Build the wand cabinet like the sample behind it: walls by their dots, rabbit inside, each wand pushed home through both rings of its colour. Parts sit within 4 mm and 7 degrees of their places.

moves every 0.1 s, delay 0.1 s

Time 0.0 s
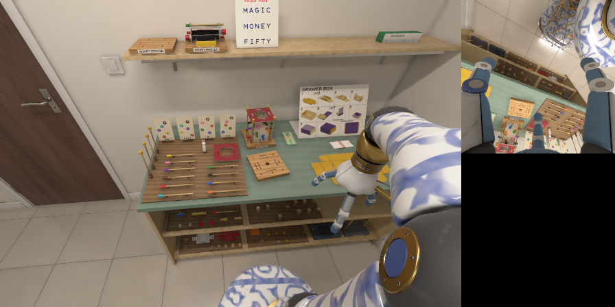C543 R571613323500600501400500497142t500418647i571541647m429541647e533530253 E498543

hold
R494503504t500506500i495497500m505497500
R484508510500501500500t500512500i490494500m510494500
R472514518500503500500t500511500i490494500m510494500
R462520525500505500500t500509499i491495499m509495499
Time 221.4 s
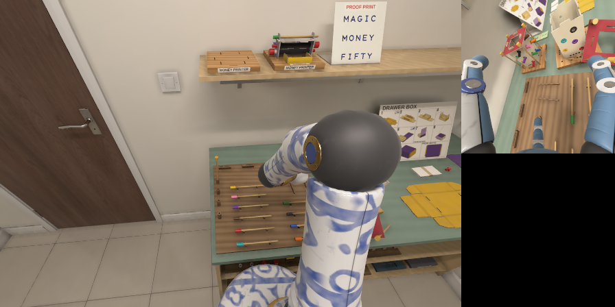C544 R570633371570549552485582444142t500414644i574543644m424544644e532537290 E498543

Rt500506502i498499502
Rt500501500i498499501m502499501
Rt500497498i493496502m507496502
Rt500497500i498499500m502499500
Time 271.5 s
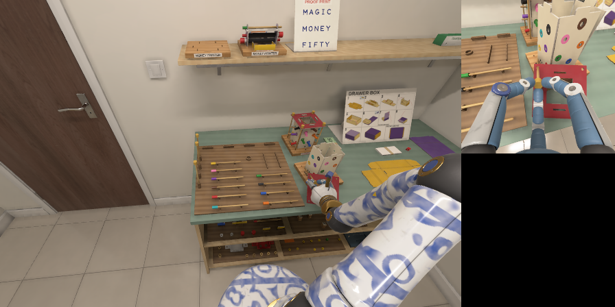C544 R587663377512545588583544466014t500485646i514508647m489507646e585558294 E498543

Rt500497500i502502500m497502500
Rt500492500i507504500m492505500
Ri506503500
Rt500496500i504502500m494503500
hold
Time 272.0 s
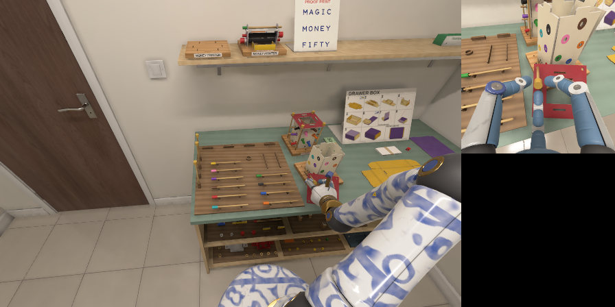C544 R587663377512545588583544466028t500477646i519512647m482511646e585558294 E498543

hold
hold
R501500503
R502500505500499500500t500502500i498498500m502499500
Rt500505500i496497500m504498500
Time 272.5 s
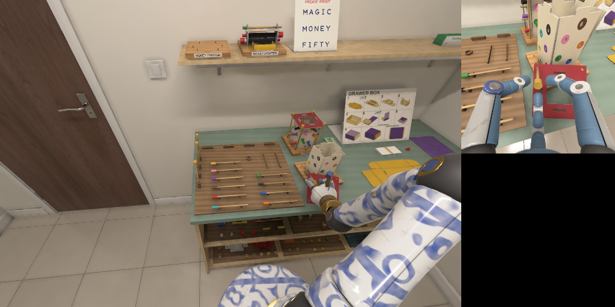C543 R587663377512545588583544466030t500477646i520512647m480511646e585558295 E498543

Ri496497500
Rt500505500i495497500m504498500
Rt500505500i495497500m504498500
Rt500505500i495497500m504498500
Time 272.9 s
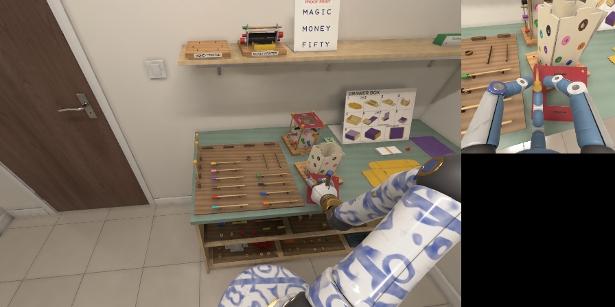C544 R587663378511545588584544467019t500483646i515508647m484509646e585558295 E498543

Rt500505500i495497500m504498500
Rt500501500i495497499m504498500
Rt500499500i499500499m504497500
Rt500504498i495497497m503498498
Rt500509496i490494494m508496495
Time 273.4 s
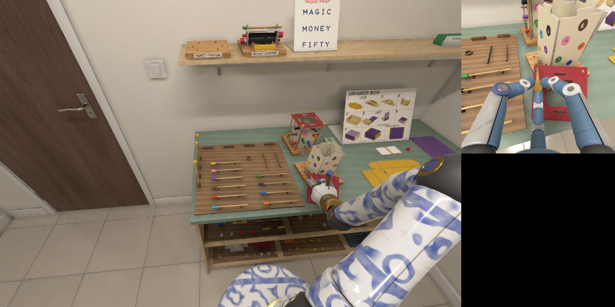C544 R587663378511545588584544467012t500485647i512507647m488507647e585558295 E498543

Rt500510496i489493494m508496495
Rm508495495
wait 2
R501497498499498501500
R503494496497496502500
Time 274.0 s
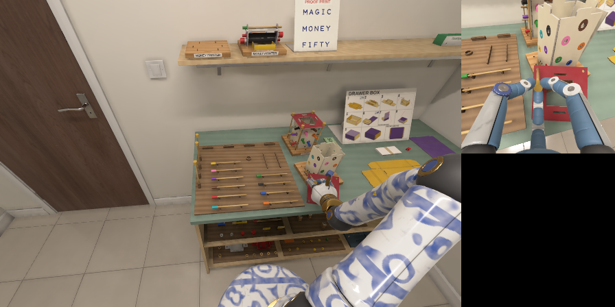C544 R587663378511546588584544467010t500487647i511506647m489507646e585557294 E498543

R504493495496495503500
R505494496496496503500e503494483
R505494497496496503500
R505493496497496502500
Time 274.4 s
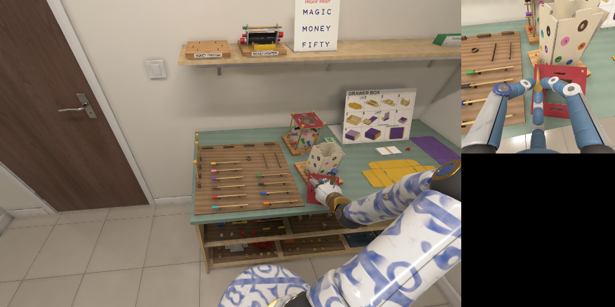C544 R589660376504551586584545470010t500487647i511506647m489507646e586554287 E498543

R504493496497495502500
R504494497496495503500
R505494498496496503500
R505494497496496503500
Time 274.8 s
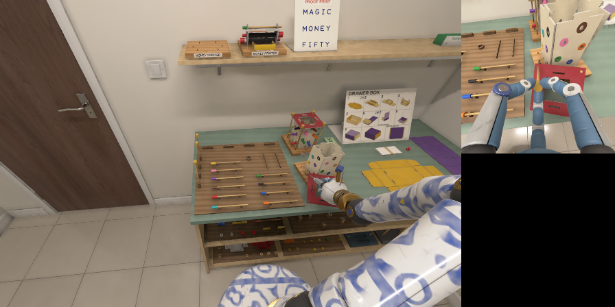C544 R590657375496555583584547473010t500487647i511506647m489507646e587553281 E498543

R505493498496495503500
R505494498496495503500
R504494499496495503500e514507481
R505494500496495503500e514508483
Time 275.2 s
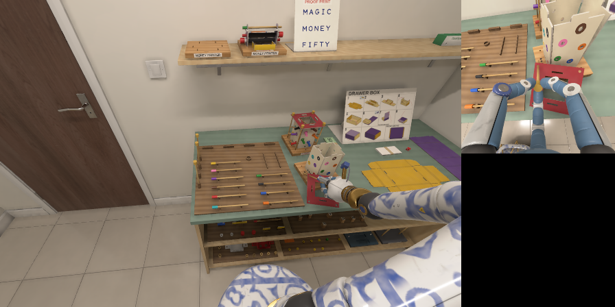C544 R592655373488560579584549475010t500487647i511506647m489507646e592554273 E498543

R508493501497495503500e506504492
R507495501496495503500e498499502
R505496501496495503500
R506496500496496503500
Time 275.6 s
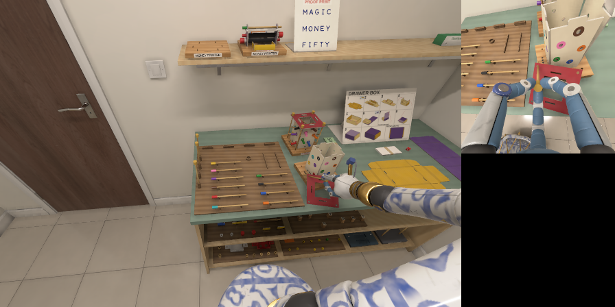C544 R595652374481563575583551478010t500487647i511506647m489507646e592554273 E498543

R506495500495496503500
R505495500495495502500
R505495501495495502500
R506495500495496502500i491492495
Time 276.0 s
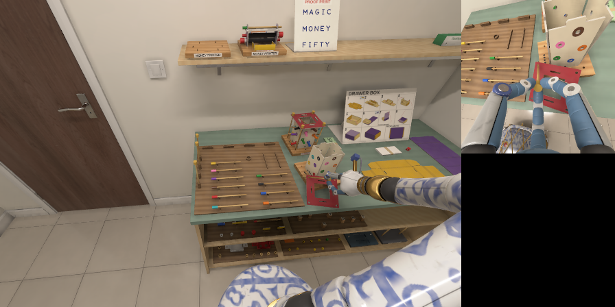C544 R598650374473567569583553481010t500487647i511506647m489507646e587552279 E498543

R506495501495496502500
R506495501495496502500
R505495501494496501500
R505495501494497501500
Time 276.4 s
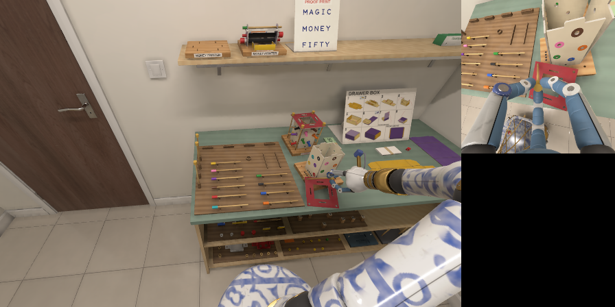C544 R600648374467571562582554482010t500487647i511506647m489507646e585552283 E498543

R504494501494497500500
R505494501494497500500
R504494502493497500500
R504495503493497500500
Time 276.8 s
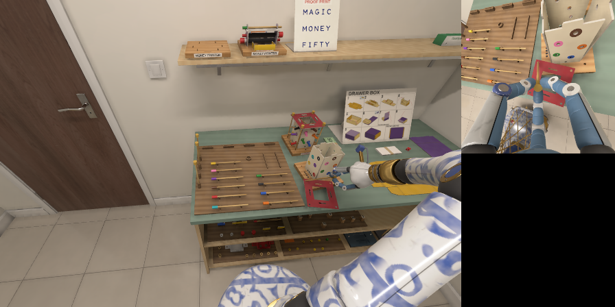C544 R602646374464576554583553480010t500487647i511506647m489507646e583552288 E498543

R503496503493497499500
R503497503493497499500
R503498504493497499500
R502499506493497498500t500509495m507495496
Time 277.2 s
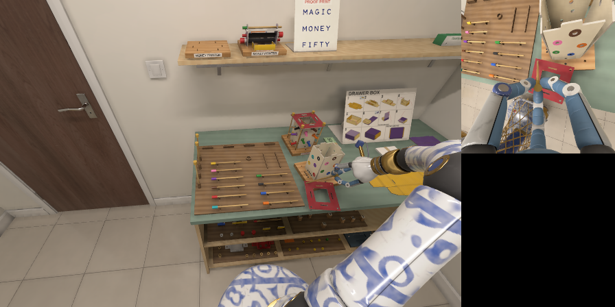C543 R603645375463582543584550479010t500487647i511506647m489507646e582554293 E498543

R501500506493498498500
R501499507493498498500
R501499507494498498500
R500500508495498499500
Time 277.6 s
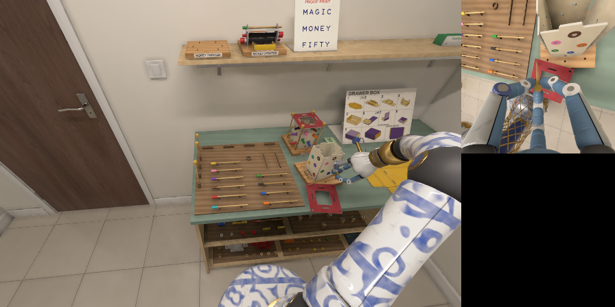C544 R604644378464587534586545477010t500487646i511506647m489507646e581557299 E498543

R500500505497499499500
hold
hold
hold
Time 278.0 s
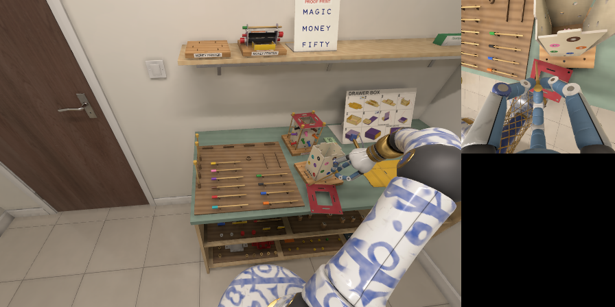C543 R604645379464589530587543477010t500487646i511506647m489507646e581558301 E498543

R499497499500500499500
R499494498500500498500
R498492498500501497500
R498491499500501497500
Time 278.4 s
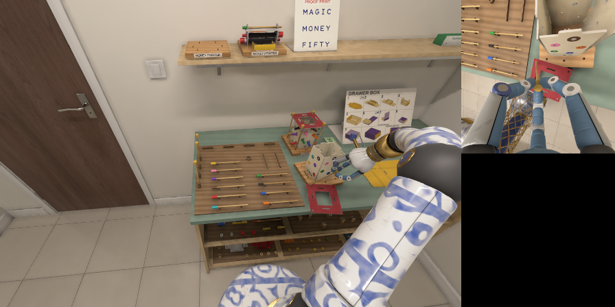C543 R603643379466589530588541476010t500487646i511506647m489507646e579556300 E498543

R498491499499501497500
R499491498499501497500
R499489497
R501488497500500498500i490493494m506495497
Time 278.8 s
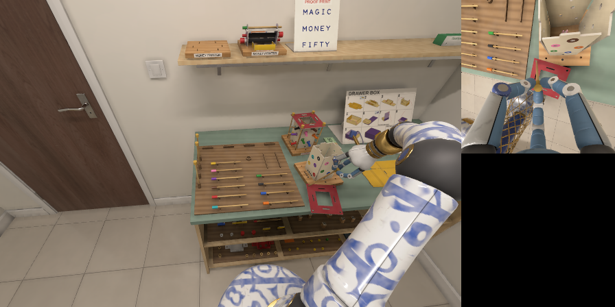C544 R603639378470591530589537475010t500487646i511506647m489507646e576553298 E498543

R503487497
R504488497
R504492498500500501500
hold
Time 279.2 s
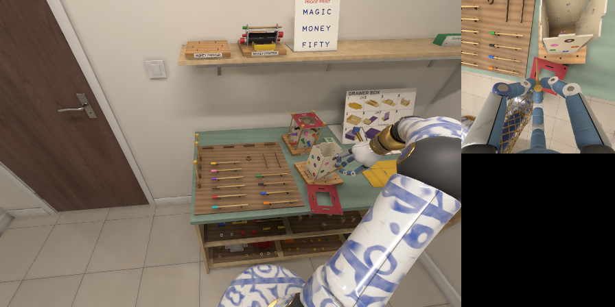C544 R604634377472591530590536475010t500487646i511506647m488507646e575552297 E498543

hold
hold
R497493500501495498500
R492487500502489496500
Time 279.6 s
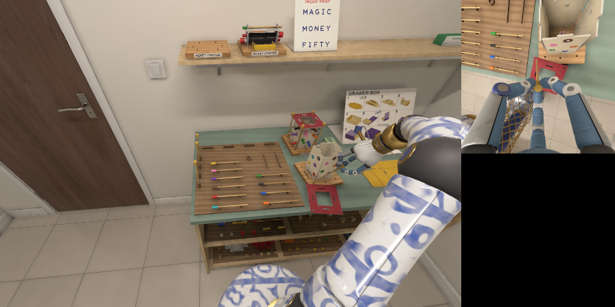C544 R604634377471591530590537476010t500487646i511506647m488507646e575551297 E498543

R478488500504480492500
R465493499505472489500
R455497498506468488500i490492494m508495496
R453499497506468489500t501510495i489491493m509494495
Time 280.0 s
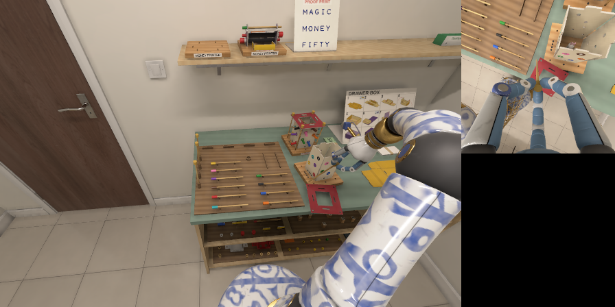C544 R593630376474593526597525509010t500487646i511506647m488507646e568545293 E498543

R452499497505468489500t501511494i487491492m510493494
R453498498504467489500t501512494i487490492m511493494
R452498498504465490500t501511495i488491493m509494495
R453498497504465491500i487490492m511493494
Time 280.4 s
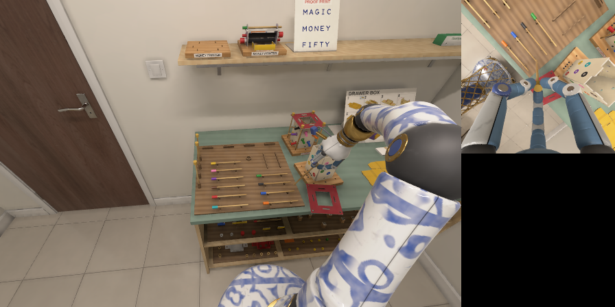C544 R573629375478595522583506555009t500487646i511506647m489506646e559540290 E498543

R454498497504465491500t501512494e488494494
R455498497503465491500t501512494
R456498497503465491500t501512494
R454498497503464492500t501511495i488491493m509494495
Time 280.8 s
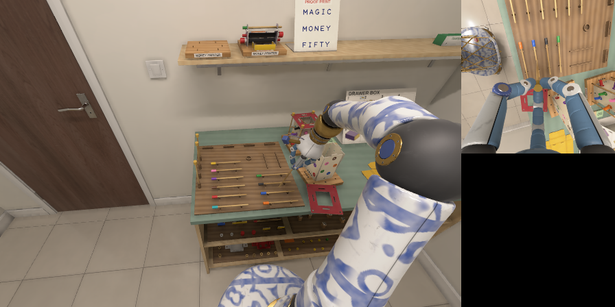C543 R553629374482597516544493590009t500487646i511506647m489506646e553538288 E498543

R455498496502464493500t501512494i487491492m510493494
R457498497502464493500t501510495i489492493m508494495
R455498497501463493500t501509495i490492494m507495496
R455498497501463494500t501510495i489492493m508494495
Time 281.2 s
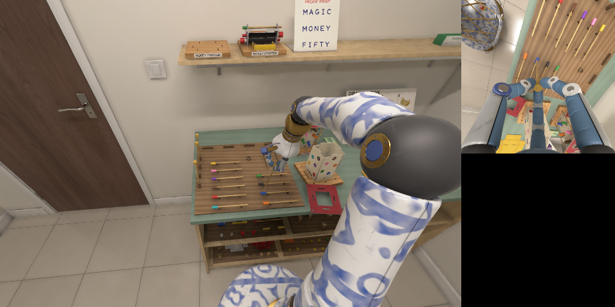C544 R533628372486598511490487599010t500487646i511506647m489506646e548537289 E498543

R455499497501464495500t501512494i487491492m510493494
R455499496500464495500t501511495i489492493m508494495
R454498497500464495500t501511494i487491492m510493494
R454498497500464496500t501512494
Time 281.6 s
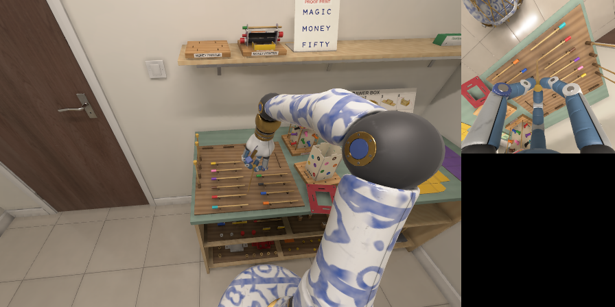C543 R514628370490599505439490578009t500487646i511506647m489506646e544539295 E498543

R453499497499464496500t501511495i488491493m509494495e493510521
R453499497499466497500t501510496i489492494m508495496e491513524
R451498497498467498500t501511495i488491493m509494495e487514525
R449498496498468498500t501509495i490493494m506495496e482516525
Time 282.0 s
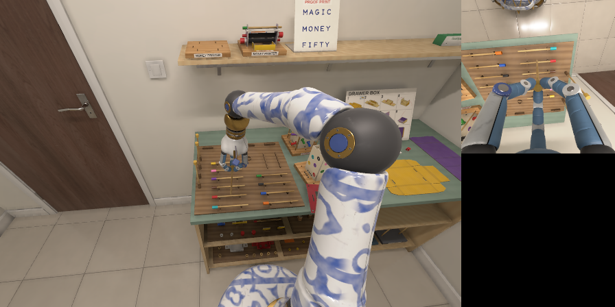C544 R494627368495600500407495537010t500487647i511506647m489507646e540544304 E498543

R449499496499470498500t501509495i490492494m507495496e478517525
R451499496499473499500t501510495i489491493m509494495
R460499497499480500500t501509496i490492494m506495497
R472499498499487500500t501509496
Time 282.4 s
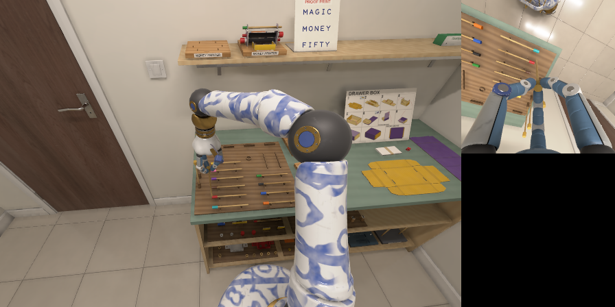C544 R473626366498600496400498495010t500487646i511506647m489507646e530552314 E498543

R486500498t501509496
R496500499m507495496
hold
R501499500500500500500
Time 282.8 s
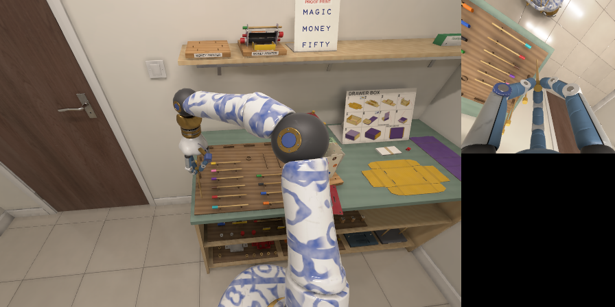C544 R467626366499600495401498487010t500487647i511506647m488506646e528553315 E498543

hold
R500500500
B504499500
B512498500
B521496500
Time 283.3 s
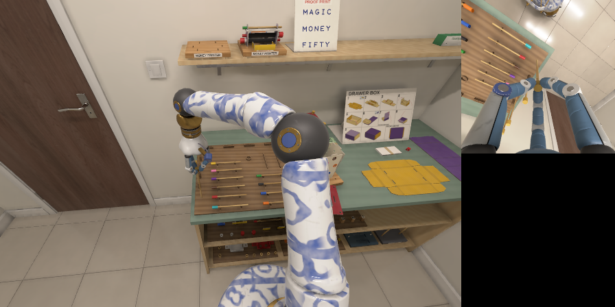C543 R467626366499600495401498487010t500487647i511506647m488506646e528553317 E498543

B528494500
B533493500
B537492500
B540492500
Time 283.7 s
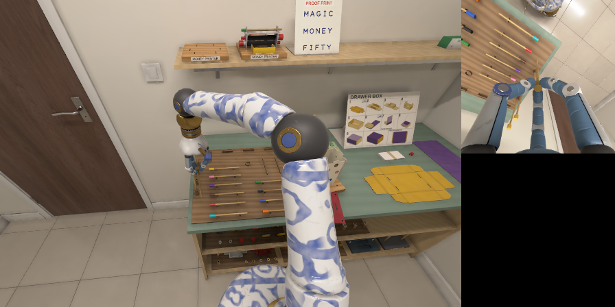C543 R467626366499600495401498487010t500487647i511506647m488506646e528553317 E498543

B540491500
B539492500
B535493500
B530494500
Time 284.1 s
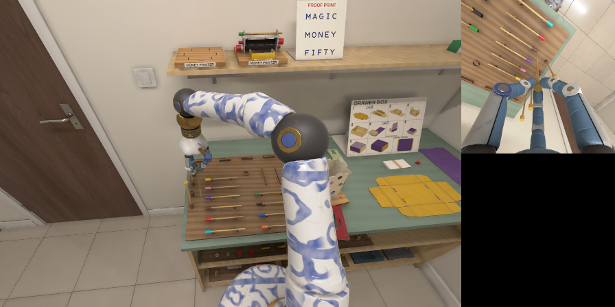C544 R467626366499600495401498487010t500487647i511506647m488506646e528553317 E498543

B523495500
B516496500
hold
hold
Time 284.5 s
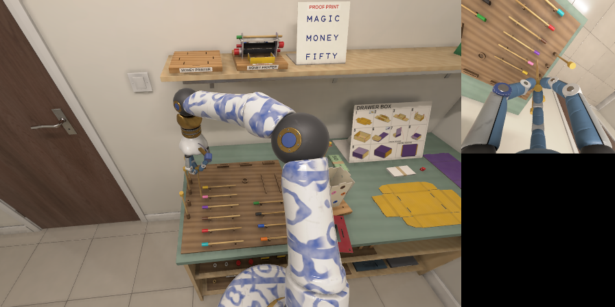C544 R467626366499600495401498487010t500487647i511506647m488506646e528553315 E498543

hold
hold
hold
R489501499
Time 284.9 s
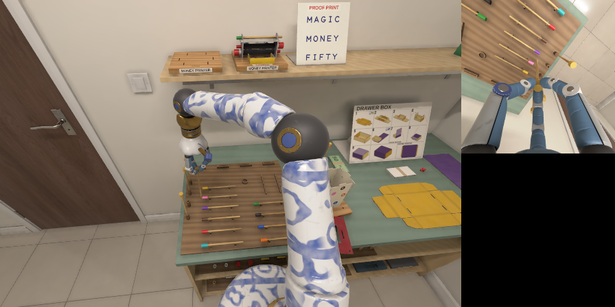C544 R467626366499600495401498487010t500487647i511506647m488506646e528553315 E498543

R477503498
R470505498500500499500
R470505498501500499500
R477506498
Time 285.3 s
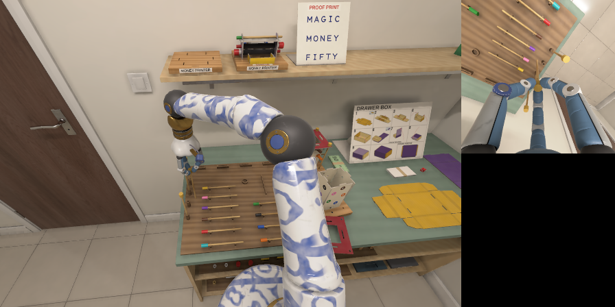C544 R458628365500600495401499487010t500487647i511506647m488506646e520557318 E498543

R485507498
R494504499
hold
R500500500
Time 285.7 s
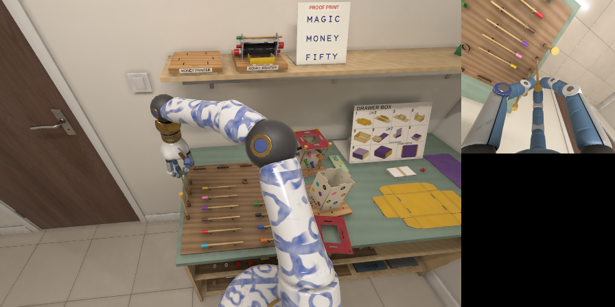C544 R452630365500600496401499487010t500487647i511506647m488506646e517559318 E498543

hold
hold
R499502501
R498504501
R499503501
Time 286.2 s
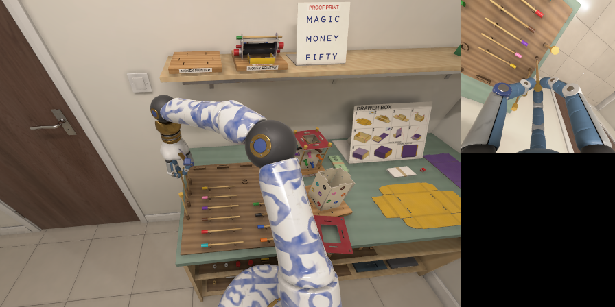C544 R452631365500600496401499487010t500487647i511506647m488506646e516559319 E498543

R500501500
hold
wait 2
R501500500
R501501500
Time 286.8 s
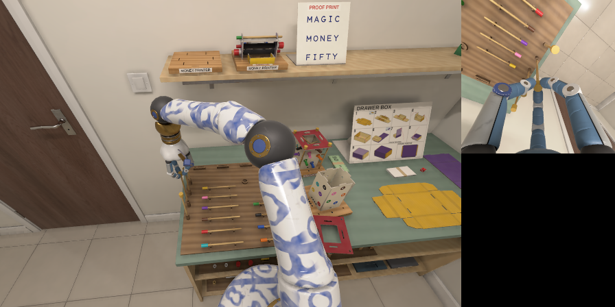C544 R452632365500600496401499487010t500487647i511506647m488506646e516560319 E498543

R501502500
R501502500
R500502500
R500503500
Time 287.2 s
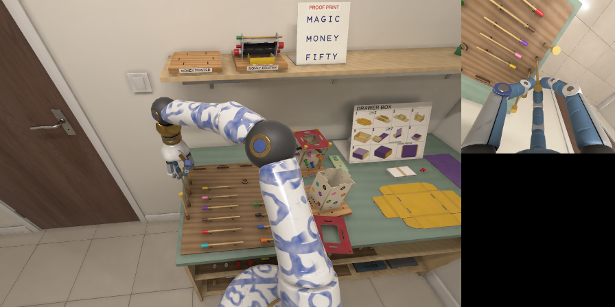C544 R452632365500600496401499487010t500487647i511506647m488506646e516560319 E498543

R500504500
R500504500i491492494m507496496
R500504500
R500505500
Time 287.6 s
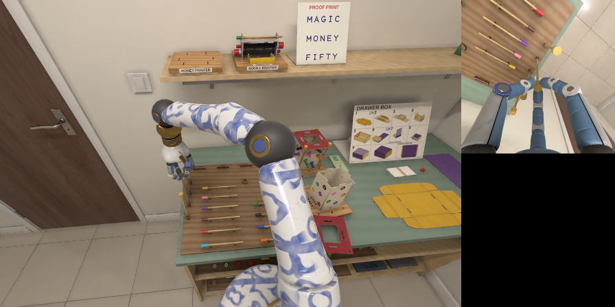C544 R452634365500600496401499487010t500487647i511506647m489507646e516560319 E498543

R500506500
R500506500
R500506500
R501506500
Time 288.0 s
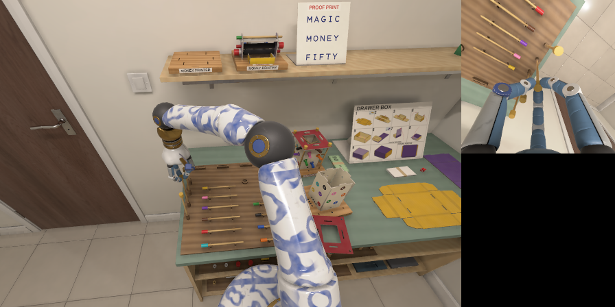C544 R452637365500600496401499487010t500487647i511506647m489507646e516561320 E498543

R500505500
R500505500
R500505500
R500499500
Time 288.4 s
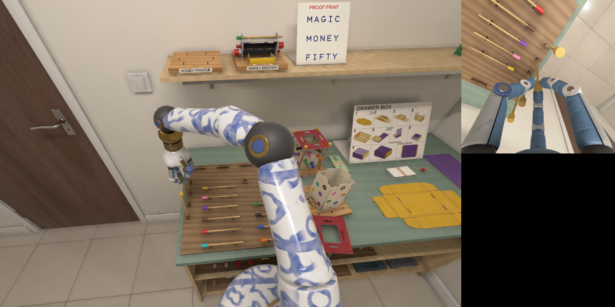C544 R452639365500600496401499487010t500487647i511506647m489507646e516561321 E498543

hold
R500497499
hold
hold
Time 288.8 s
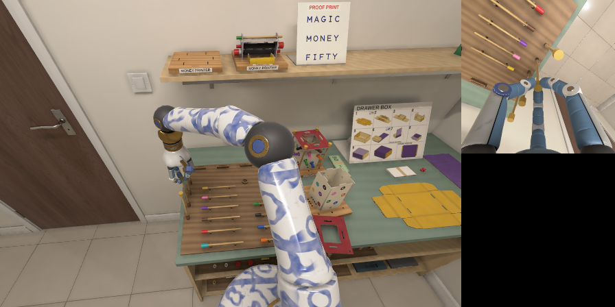C544 R452638365500600496401499487010t500487647i511506647m489507646e516561320 E498543

hold
hold
R500502500
R500504500
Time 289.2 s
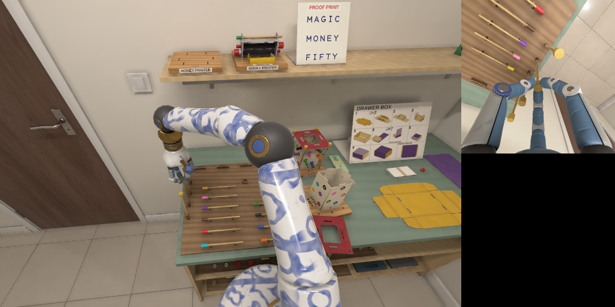C544 R452639365500600496401499487010t500487647i511506647m489507646e516561320 E498543

R501505500
R501504500
R500503500
hold
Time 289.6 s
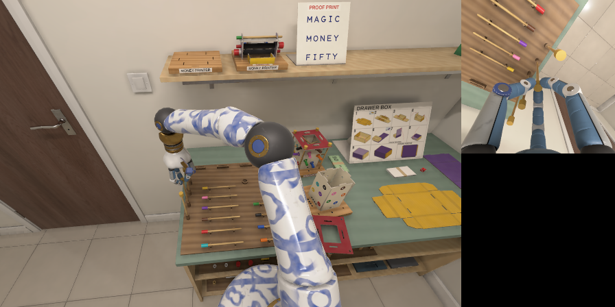C544 R452641365500600496401499487010t500487647i511506647m489507646e516562321 E498543

Rt501510495m506496497
hold
hold
hold
